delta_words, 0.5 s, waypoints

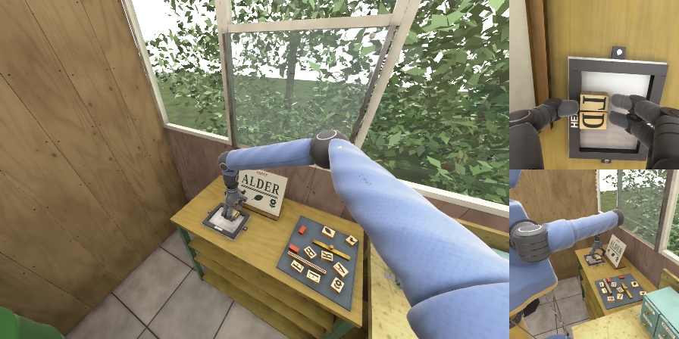R -114 775 646, 1 100 -1, -47 -1 -88, 46, tips 0 -35 159, 15 34 161, -15 34 161. Camera 1664, 0 58 81, 100 0 0

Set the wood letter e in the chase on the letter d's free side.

R right 73 up 42 near 65 ccw 19 open 2t500498501i500501500m500501500
